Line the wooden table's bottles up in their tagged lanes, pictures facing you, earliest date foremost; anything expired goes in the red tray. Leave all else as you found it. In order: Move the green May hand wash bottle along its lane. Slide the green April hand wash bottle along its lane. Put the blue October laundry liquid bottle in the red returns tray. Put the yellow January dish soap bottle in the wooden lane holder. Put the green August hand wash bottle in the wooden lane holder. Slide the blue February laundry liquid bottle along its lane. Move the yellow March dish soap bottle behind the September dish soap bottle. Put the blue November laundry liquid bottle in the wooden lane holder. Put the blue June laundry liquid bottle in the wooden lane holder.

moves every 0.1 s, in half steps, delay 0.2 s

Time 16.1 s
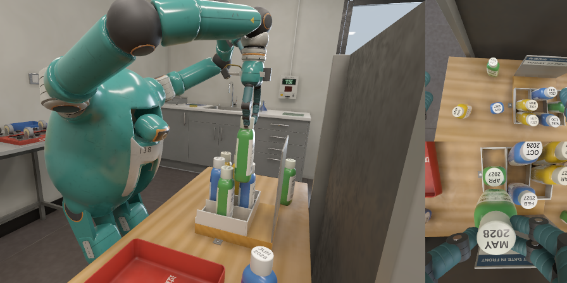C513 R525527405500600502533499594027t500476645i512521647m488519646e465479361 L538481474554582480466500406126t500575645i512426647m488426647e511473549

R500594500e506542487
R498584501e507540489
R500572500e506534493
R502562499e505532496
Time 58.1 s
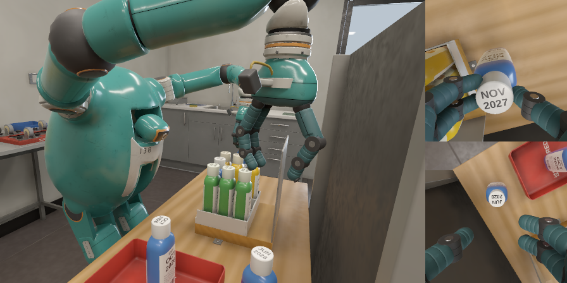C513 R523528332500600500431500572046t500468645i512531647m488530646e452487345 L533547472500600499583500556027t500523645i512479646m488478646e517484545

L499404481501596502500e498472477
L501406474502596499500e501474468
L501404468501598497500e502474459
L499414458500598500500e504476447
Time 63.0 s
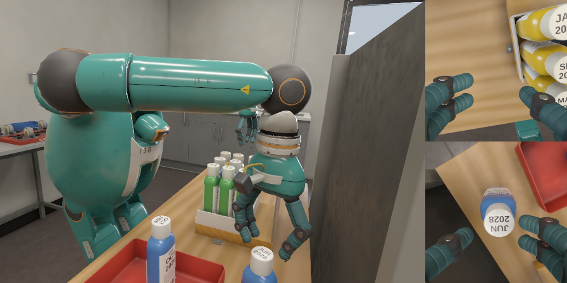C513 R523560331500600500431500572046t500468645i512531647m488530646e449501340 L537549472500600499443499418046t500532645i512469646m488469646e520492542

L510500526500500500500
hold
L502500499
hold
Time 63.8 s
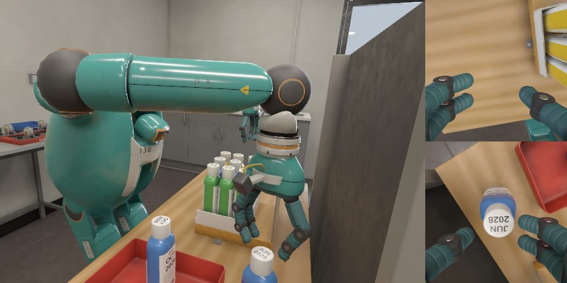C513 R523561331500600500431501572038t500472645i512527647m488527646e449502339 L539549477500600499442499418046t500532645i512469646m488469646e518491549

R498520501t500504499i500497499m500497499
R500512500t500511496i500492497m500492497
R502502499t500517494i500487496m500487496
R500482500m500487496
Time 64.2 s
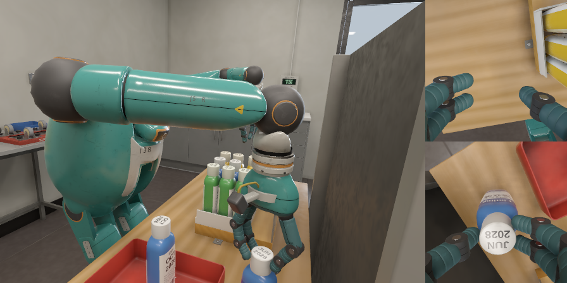C513 R522567331501600500431501572029t500477645i512522646m488523646e448505338 L539549477500600499442499418046t500532645i512469646m488469646e518491549

R501456504500504500500t500516494i500487496m500486496
R503418507500514500500
R503392514500524500500
R506378523500530500500e511442517
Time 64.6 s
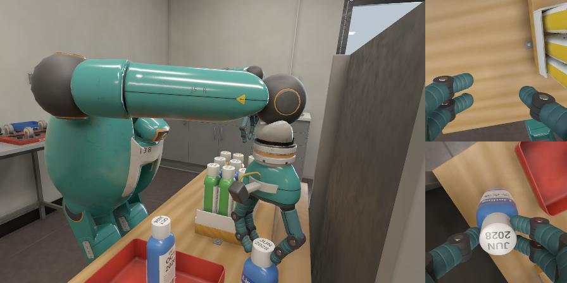C513 R523555332500600500436500577027t500478645i512521646m488522646e448501339 L539549477500600499442499418046t500532645i512469646m488469646e518491549

R509380535500532500500e518440525
R513386553500532500500e524446531
R516392567502532499500e528450536
R517410581503532501500e532458541
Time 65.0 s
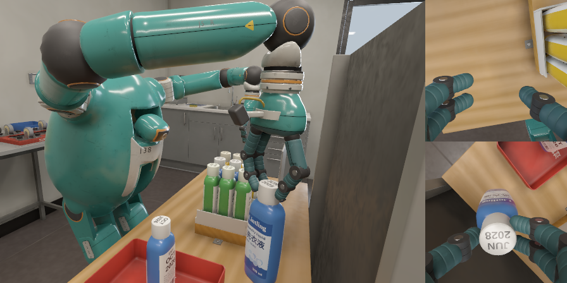C513 R525529341501600500457501590027t500478645i512521646m488522646e451489344 L539549477500600499442499418046t500532645i512469646m488469646e517491549

R520420593500532500500e534458545
R520434606500530500500e533464548
R517450613501530502500e531472548
R514462618501532502500e530470551
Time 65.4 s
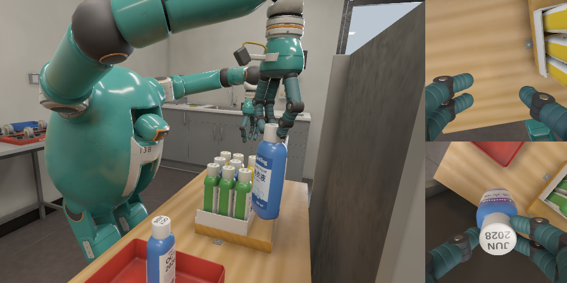C513 R530513363501600500479500598027t500478645i512521646m488522646e458480353 L539549477500600500442499418046t500532645i512469646m488469646e518491549

R511474622502532499500e523466549
R507484623502532499500e522474547
R501492623502532499500e524478549
R499502624500532500500e524488549
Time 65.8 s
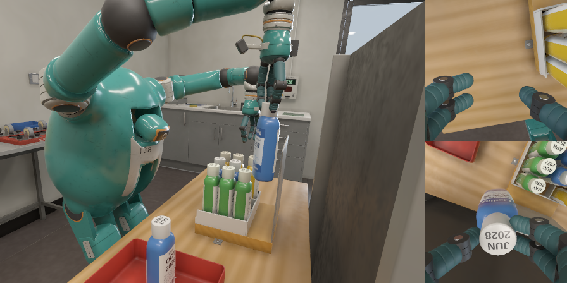C513 R532508386501600501500499600027t500478645i512521646m488522646e464473364 L539549477500600499442499418046t500532645i512469646m488469646e518491549

R495500624502532499500e523486551
R492520610502530499500e522498541
R491534591502528499500e517504530
R494544558502522499500e514512514
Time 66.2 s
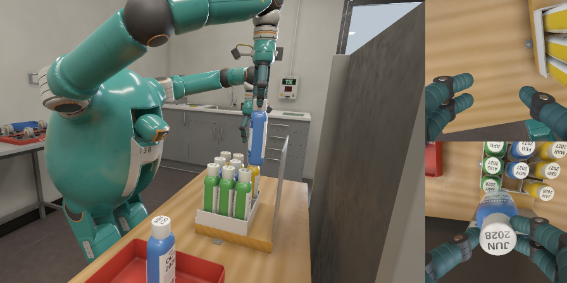C513 R531511415501600500526499597027t500478645i512521646m488522646e469471375 L539549477500600499442499418046t500532645i512469646m488469646e518491549

R497542527503514501500e508516499
R498524507500508500500e502510495
R498506501500502500500e499502498
hold
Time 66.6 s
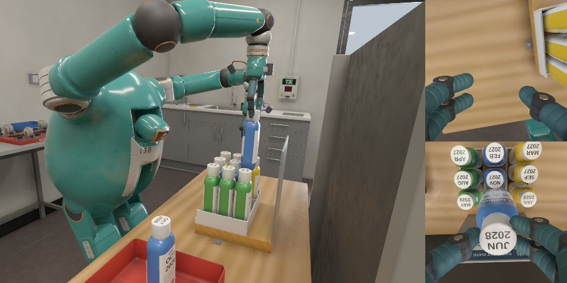C513 R530519421501600501535499594027t500478645i512521646m488522646e472474376 L539550477499600500442499418046t500532645i512469646m488469646e518492549

R500498500
hold
hold
hold
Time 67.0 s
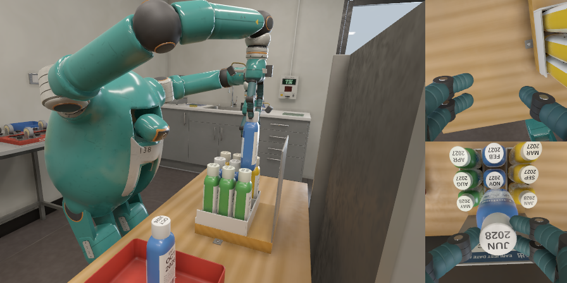C513 R530519421501600501535499594027t500478645i512521646m488522646e471474376 L539549477500600500442499418046t500532645i512469646m488469646e518491549

R499496498
hold
hold
hold
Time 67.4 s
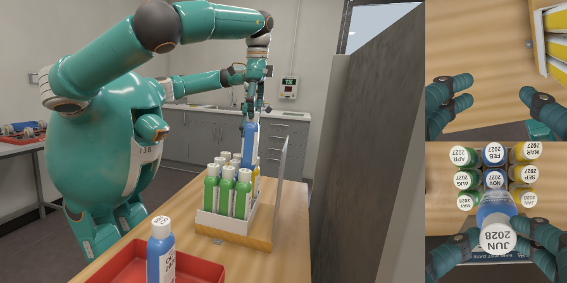C513 R530518421501600501535499594027t500478645i512521646m488522646e471474376 L539549477500600499442499418046t500532645i512469646m488469646e518491549

R501520502500502500500
R499546503
R500578500500502500500
R500598500e508540480
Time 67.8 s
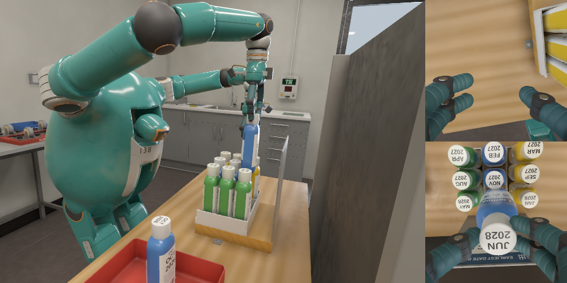C513 R530524421501600501536499593027t500478645i512521646m488522646e472476375 L539549477500600499442499418046t500532645i512469646m488469646e518491549

R500604500e508544482
R500598500e508546486
R500586500e507542491
R501570502e507534495
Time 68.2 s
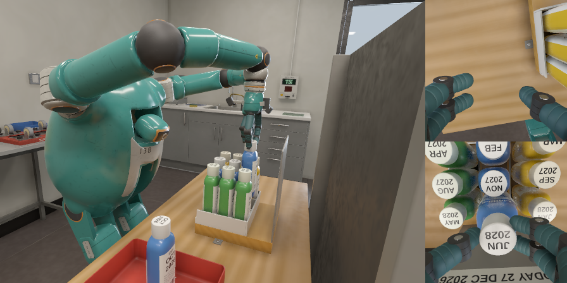C513 R531548421501600501536499593027t500478645i512521646m488522646e474486371 L539549477500600499442499418046t500532645i512469646m488469646e518491549

R502552499e505526496
R502528499
R500510500
hold
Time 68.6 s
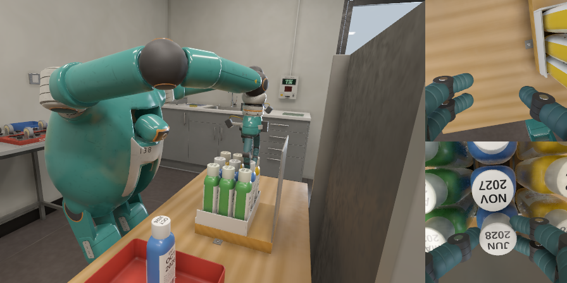C513 R531558421501600501536499593027t500478645i512521646m488522646e475492371 L539549477500600499442499418046t500532645i512469646m488469646e518491549

hold
L500500500
R500504500t500512496i500491498m500489497
R499502498t500504499i500497499m500496499
Rt500499500i500501500m500501500
R499500498t500498500i500502500m500502500
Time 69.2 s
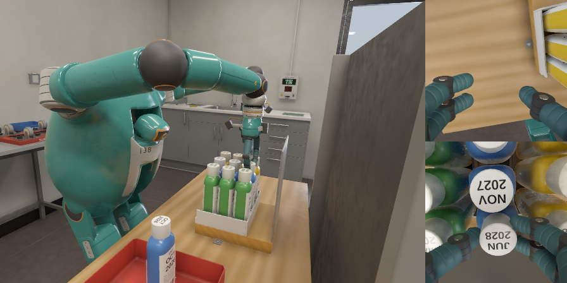C513 R531558421501600501536499593028t500478645i512522646m488523646e475492371 L538549477500600499442499418046t500532645i512469646m488469646e518491549

R500496500t500497500i500503500m500503500
R500478500t500496500i500504500m500504500
R498454501t500493500i500507500m500507500
R494424500m500507500
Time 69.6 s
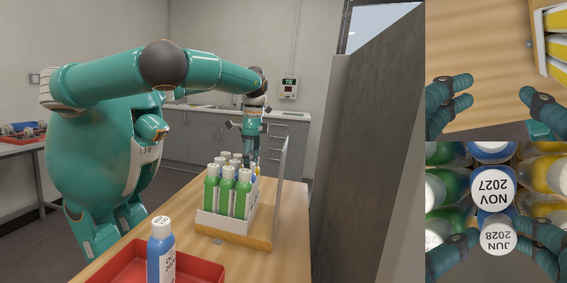C513 R531555421501600501536499593036t500473645i512526646m488527647e475491371 L539549477500600499442499418046t500532645i512469646m488469646e518491549

R484400497m500504500e482446498
R464390496m500501500e473436491
R447392496498500501500m500499500e467440485
R436402494e463446480
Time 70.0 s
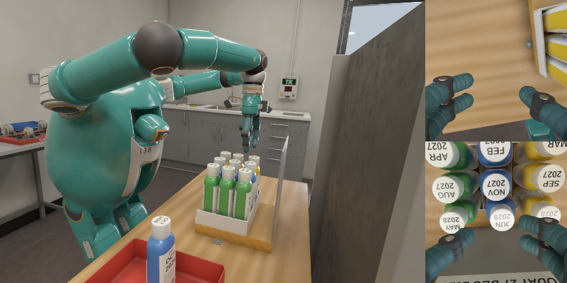C513 R527536421502600501536499593046t500469645i512531646m488532647e471480370 L539549477500600499442499418046t500532645i512469646m488469646e518491549

R434412495e461450480
R447436494499500503500
R463456497
R482480498
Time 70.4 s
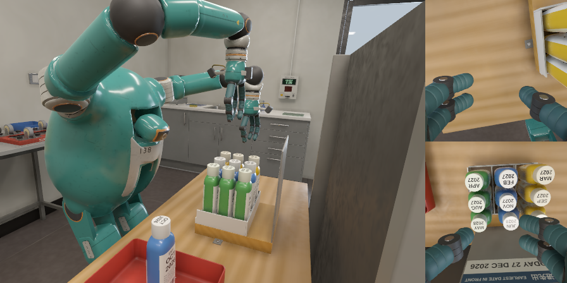C513 R514517420501600500536499593046t500468645i512531646m488531647e463470366 L538549477500600499442499418046t500532645i512469646m488469646e518491549

R496494500
R500500500
hold
hold
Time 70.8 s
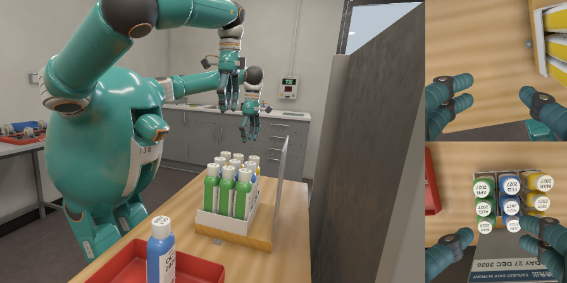C513 R511514419501600500536500593046t500468645i512531646m488531647e462469365 L539549477500600499442499418046t500532645i512469646m488469646e518491549

hold
hold
hold
hold
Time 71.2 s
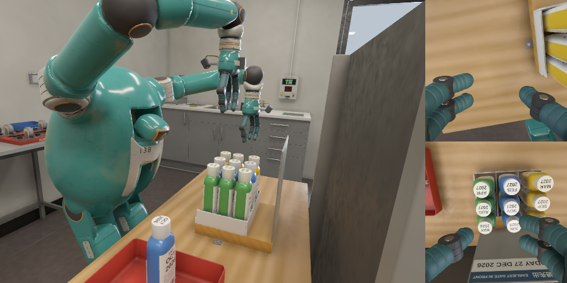C513 R511514419501600500536500593046t500468645i512531646m488531647e462469365 L538549477500600499442499418046t500532645i512469646m488469646e518491549

hold
hold
hold
hold
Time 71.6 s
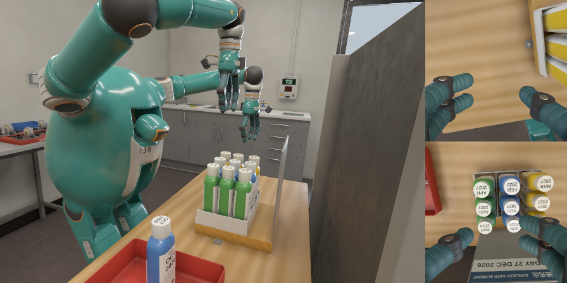C513 R511514419501600500536500593046t500468645i512531646m488531647e462469365 L538549477500600499442499418046t500532645i512469646m488469646e518491549

done
